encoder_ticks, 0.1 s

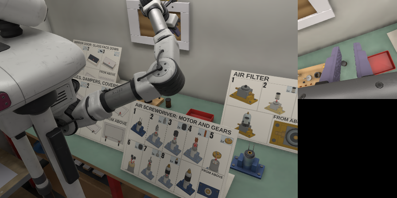R joints 59 109 -63 102 -96 83 47, 816 -33 1265, 67 0 -74, 1 -100 1, 22. Torso joints 677. Base. Camera -69 -676 1638, 61 58 -55, 65 -76 -9
2725,3286,1334,3208,951,2994,2585,22,677,0,0,2048

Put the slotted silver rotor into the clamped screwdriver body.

2683,3280,1286,3260,906,2975,2680,22,677,0,0,2048
